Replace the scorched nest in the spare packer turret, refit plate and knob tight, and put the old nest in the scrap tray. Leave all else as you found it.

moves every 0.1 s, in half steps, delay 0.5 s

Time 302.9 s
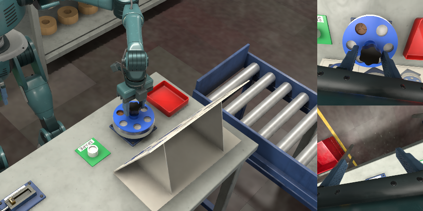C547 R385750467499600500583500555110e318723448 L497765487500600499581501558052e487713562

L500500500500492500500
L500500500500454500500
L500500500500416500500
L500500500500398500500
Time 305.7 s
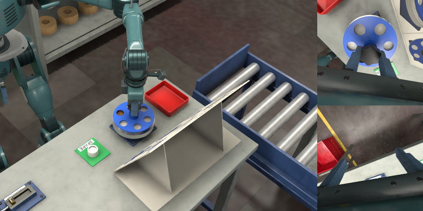C547 R385750467499600500583500555110e318723448 L497764487500600500512500401038e486713562

L493460498500502500500
L466466499500514500500
L434488500500528500500
L411508499500536500500
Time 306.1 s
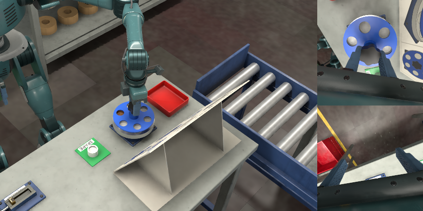C547 R385750467499600500583500555110e318723448 L497764487499600500530500405038e486713562

L398522499501540502500
L397534498501542502500
L404544498501540502500
L430566499500528500500
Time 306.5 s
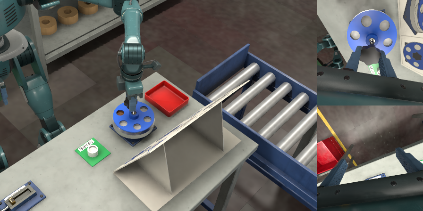C547 R385750467499600500583500555110e318723448 L492758487500600499523499403038e486711562

L458582500498518501500
L479574501
L494554500
L499526498500500500500
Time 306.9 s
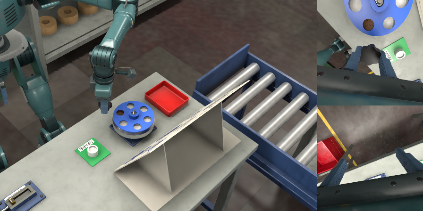C547 R385750467499600500583500555110e318723448 L470764487500600500492500400038e486713561

L500508500
hold
hold
hold
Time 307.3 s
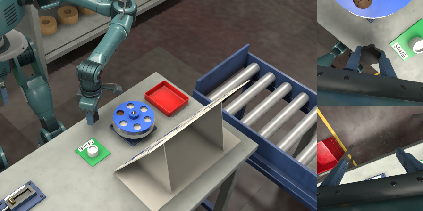C547 R385750467499600500583500555110e318723448 L462779487499600499481499402038e485720559

hold
L502498499
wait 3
L501512502
L501524502
L500526500
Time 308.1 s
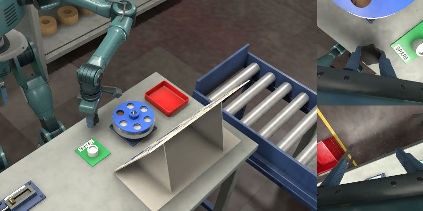C547 R385750467499600500583500555110e318723448 L462781487499600500481499402038e485721559

L500522500
L500512500
hold
hold
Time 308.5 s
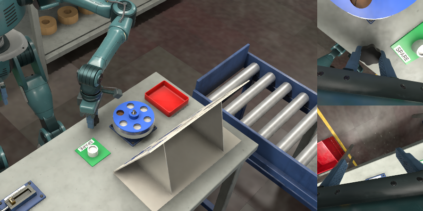C547 R385750467499600500583500555110e318723448 L462783487499600500481499402038e485722559

L500502500500500500507
L500500500500500500516
hold
hold
hold
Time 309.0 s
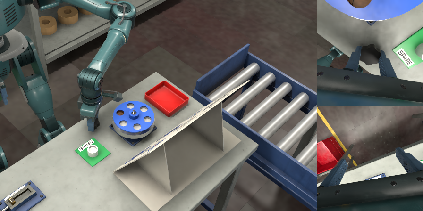C547 R385750467499600500583500555110e318723448 L462786487500600499481499402038e484724559

hold
hold
L500476500e503484501
L500448500e504468501
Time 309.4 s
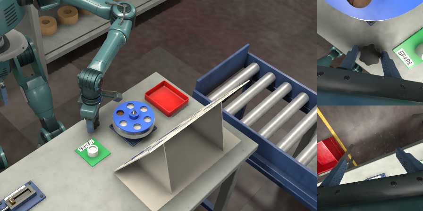C547 R385750467499600500583500555110e318723448 L462786487500600499481499402054e484724559

L504422499500504500500
L515408499500510500500
L540414501500528500500
L568432502501546502497
L592458502503560501500
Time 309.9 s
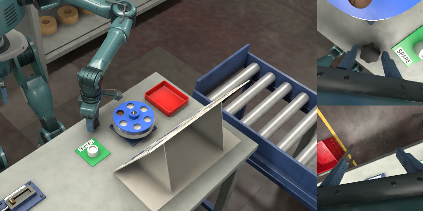C547 R385750467499600500583500555110e318723448 L462783487500600499481499402054e485722559

L603482502500568500500
L604500502499570498500
L598512502499566498500
L566532502500546500500
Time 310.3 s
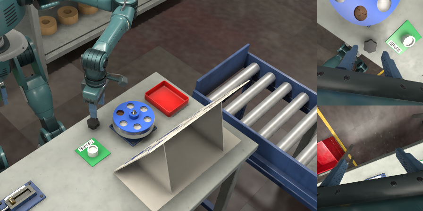C547 R385750467499600500583500555110e318723448 L468764487499600499466499406054e486714560

L530550500500524500500
L508550499
L502536499499502498470
L500518500
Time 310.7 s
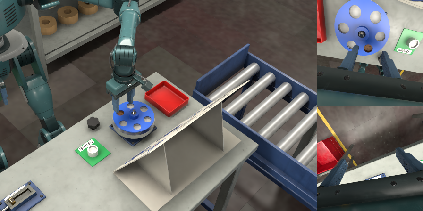C547 R385750467499600500583500555110e318723448 L490761487499600500425499434051e487712562

L500506500
L500502500
hold
hold
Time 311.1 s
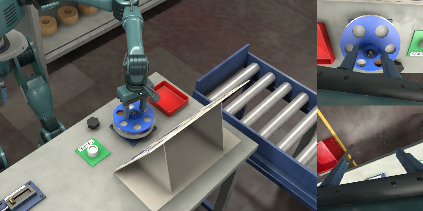C547 R385750467499600500583500555110e318723448 L497770487499600500415499447051e486715562

hold
hold
L500486500
L500470500
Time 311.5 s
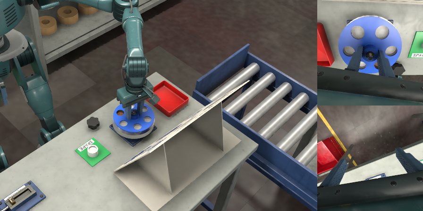C547 R385750467499600500583500555110e318723448 L497771487499600500415499447033e486716562

L500456500
L497448497
L478446484
L453452470
L432476458
L421500449
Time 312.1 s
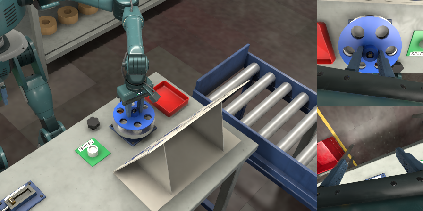C547 R385750467499600500583500555110e318723449 L497768487499600500415499447033e486715562

L413512446
L416512447
L416512447
L415512445
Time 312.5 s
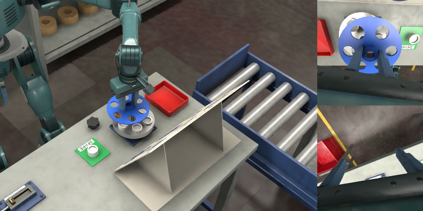C547 R385750467499600500583500555110e318723448 L490757483499600500415499447033e485710559

L416512447
L416512447
L414512447
L414514447
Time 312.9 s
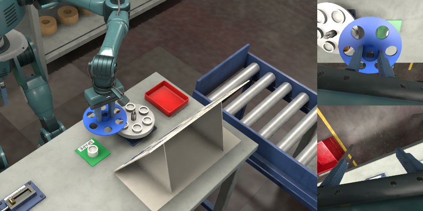C547 R385750467499600500583501555110e318723448 L471759471499600500415499447033e480711548

L421524449
L427540454
L446562468
L468576481
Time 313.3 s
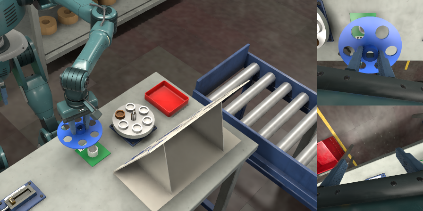C547 R385750467499600500583501555110e318723448 L452762460499600500415499447033e470712535

L488568491
L497548497
L500524500
hold
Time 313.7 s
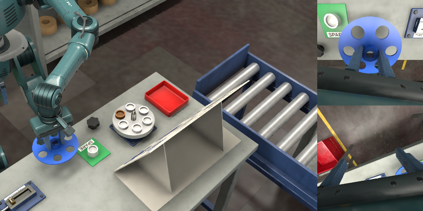C547 R385750467499600500583500555110e318723449 L435769449499600500415499447033e455715523

hold
hold
L500508500
L500518500
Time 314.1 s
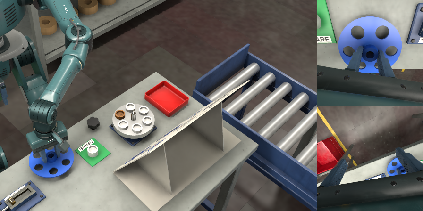C547 R385750467499600500583500555110e318723449 L433782448499600500415499447033e450722521

L500522500
L500518500
L500510500
hold
hold
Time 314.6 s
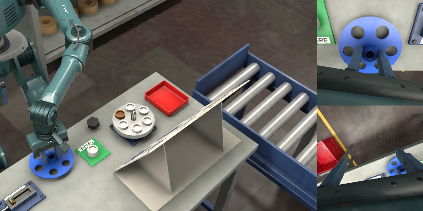C547 R385750467499600500583500555110e318723449 L433784448499600500415499447033e450722521

L500502500499500498507
L500500500499500498517
L500500500500500500500
hold
hold
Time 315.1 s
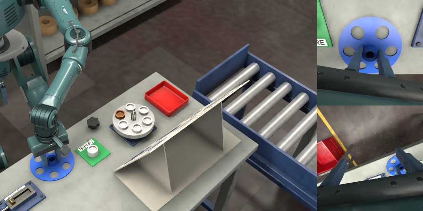C547 R385750467499600500583500555110e318723448 L433787448499600500415499447033e450724521

L500496500
L500476500
L500452500
L506426504500502500500
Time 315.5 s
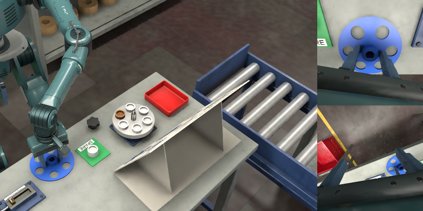C547 R385750467499600500583500555110e318723448 L433787448499600500415499447050e450724521

L515414512500506500500
L538422529500516500500
L557440548500526500497
L572464560500532500500
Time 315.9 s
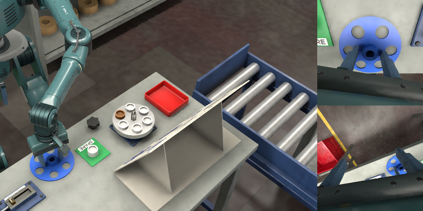C547 R385750467499600500583500555110e318723448 L433785448499600500415499447050e450723521

L577482564503534501500
L580490565503536501500
L580492565500536500500
L577492564500534500500
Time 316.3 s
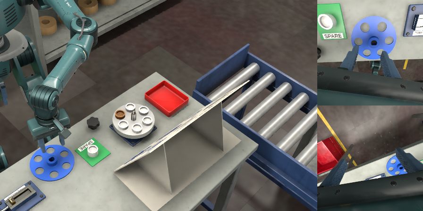C547 R385750467499600500583500555110e318723448 L437768451500600500412499452050e457715524

L577492564502534499497
L578492566502536499497
L578492566501536502500
L575500563501534502500
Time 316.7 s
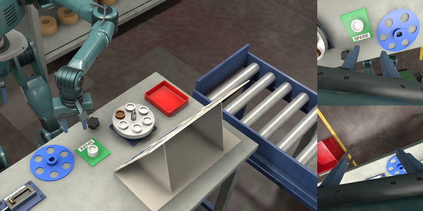C547 R385750467499600501583500555110e318723448 L453762464499600500403499476047e472712538

L565514554502530499500
L544540535502520499500
L520560516500508500500e506514517
L506556504500502500500e501512504
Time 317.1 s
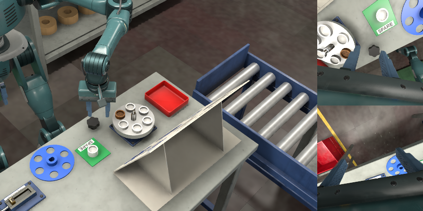C547 R385750467499600501583500555110e318723448 L471760478500600499400500503044e483712553

L501542502e500514500
L500532500e499514498
L500526500e499512498
L498516501e499508498
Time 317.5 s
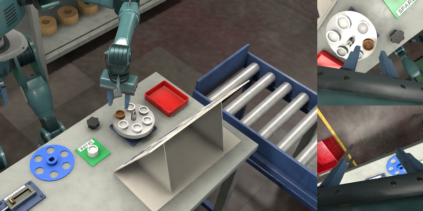C547 R385750467499600500583500555110e318723448 L485764489499600500403499524044e487714565

hold
hold
L500500500500500500477
hold
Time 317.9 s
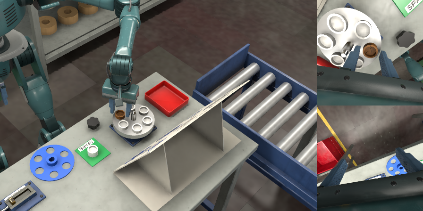C547 R385750467499600500583500555110e318723448 L485774490499600500403499525044e488717565

hold
hold
hold
hold
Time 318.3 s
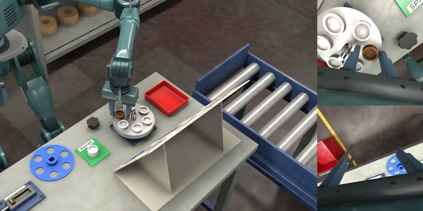C547 R385750467499600500583500555110e318723449 L485776490499600500403499525044e488718565

L502484499
L502466499
L500444500
L503428501
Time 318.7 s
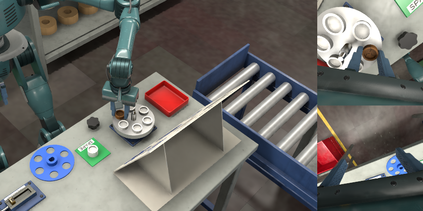C547 R385750467499600500583500555110e318723449 L485776490499600500403499525033e488718565

L514420510
L529426522
L552456541
L574490555
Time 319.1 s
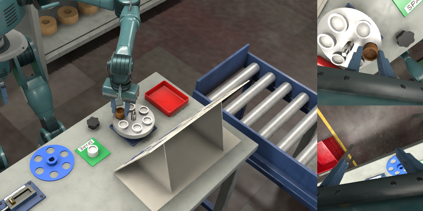C547 R385750467499600500583500555110e318723448 L485771490499600500403499525033e488716566

L583504562
L583506562
L581506563
L581508561
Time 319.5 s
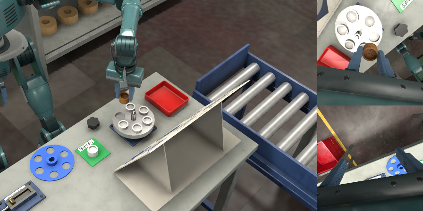C547 R385750467499600500583500555110e318723448 L490755493499600500403499525033e488710568

L580518559
L574530555
L549556538
L526576521
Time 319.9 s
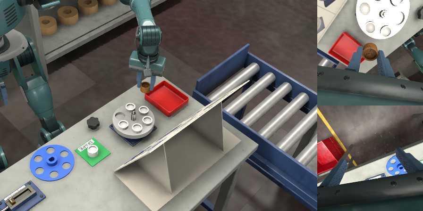C547 R385750467499600500583500555110e318723448 L508756507499600500403499525033e491710578

L510572509
L503550503
L500524500
hold
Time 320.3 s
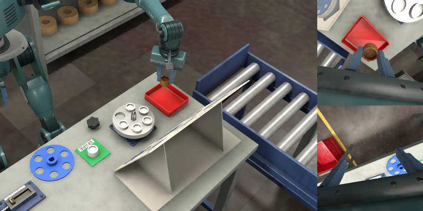C547 R385750467499600500583500555110e318723448 L525761519499600499403499525033e491712586

hold
hold
L500518500
L500534500
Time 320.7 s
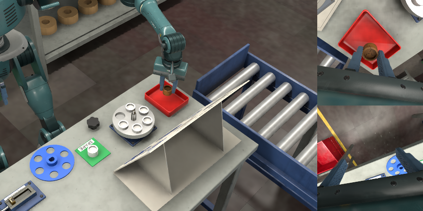C547 R385750467499600500583500555110e318723448 L527774521499600500403499525033e491717587

L500538500
L498530501
L498524501e500498500
L500520500e499500498
L502510499
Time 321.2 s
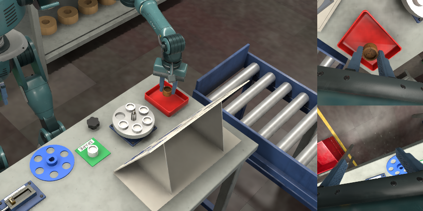C547 R385750467499600500583500555110e318723448 L527776520499600500403499525033e491718587

L500504500
hold
hold
L500502500500500500507
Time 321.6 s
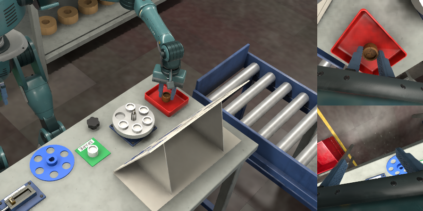C547 R385750467499600500583500555110e318723448 L526783521499600500403499525033e491719586

L500500500500500500514
L500500500500500500511
hold
hold
L500496500
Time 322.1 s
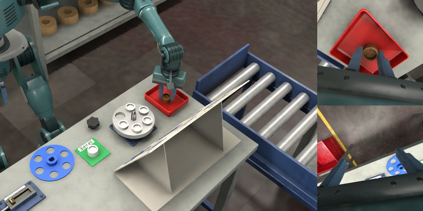C547 R385750467499600500583500555110e318723449 L527784520499600500403500525033e491720586

L500476500
L499452498
L496426495
L490410489
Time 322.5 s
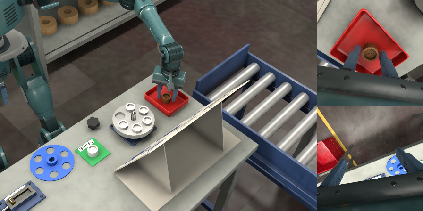C547 R385750467499600500583500555110e318723448 L527784520499600500403500525044e491720586

L470418468
L449440446500500500503
L436468431
L428488426
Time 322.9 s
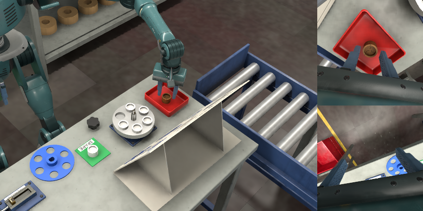C547 R385750467499600500583500555110e318723448 L527779520499600499403500525044e491718587

L427500424
L426502422e486494437
L426500422
L427500424500500500504
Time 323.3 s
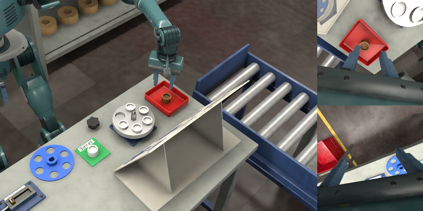C547 R385750467499600500583500555110e318723448 L520762514500600499403500525047e491713583

L425502424
L427500424
L426500422
L427500424
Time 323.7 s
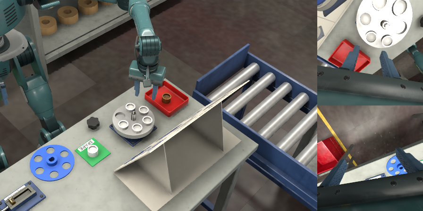C547 R385750467499600500583501555110e318723448 L504761497500600500403500525047e489712571

L427502424
L429508425498500501503
L439532434
L451556449
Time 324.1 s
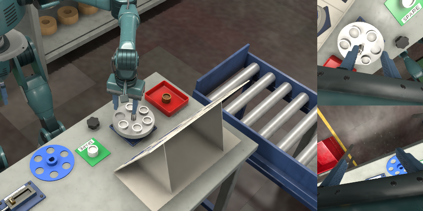C547 R385750467499600500583501555110e318723448 L487761481499600500403499525051e484711556

L473558471
L490546491
L499526498
L500510500
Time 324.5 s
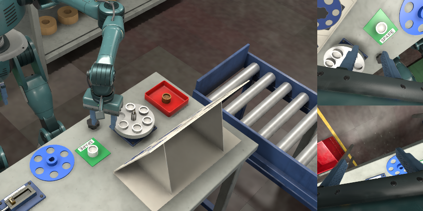C547 R385750467499600500583501555110e318723448 L471761464499600500403499525054e474712539

hold
hold
L501514502500500500496
L501530504500500500494
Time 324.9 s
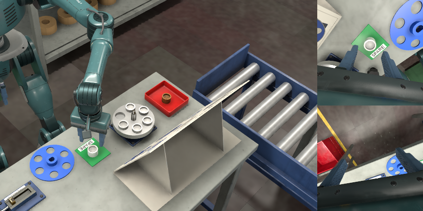C547 R385750467499600500583500555110e318723448 L464772457499600500403499525054e467717532

L501536504
L501534502
L500530500
L500524500
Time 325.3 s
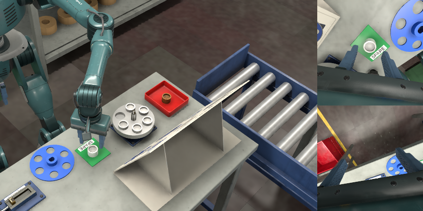C547 R385750467499600500583500555110e318723448 L464774457499600500403499525054e467718532

L500514500
hold
hold
L500498500500500500473
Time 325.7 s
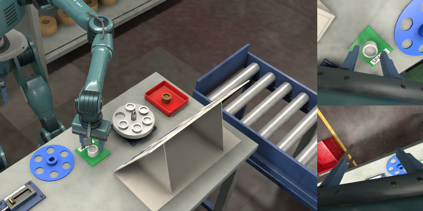C547 R385750467499600500583500555110e318723448 L464782458499600500403499525048e467721533

hold
hold
hold
hold
hold
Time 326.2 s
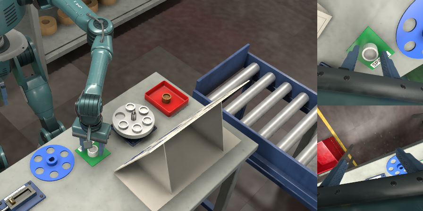C547 R385750467499600500583500555110e318723449 L464784458499600500403499525048e467723533

hold
hold
L500476500
L501450502
